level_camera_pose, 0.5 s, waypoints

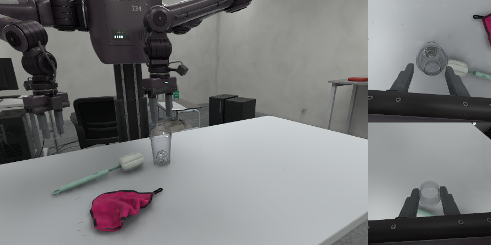R -414 201 633, 0 100 0, 42 0 91, 37. L -76 163 678, 1 100 0, -63 0 -78, 56. Base. Camera 336, -1 27 96, 100 2 0
R397550408500600500542500591037 L481541419501600500437500422056 B500500500

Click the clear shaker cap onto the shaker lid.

R427545395500600500542500591027 L507540429500600500437500422056
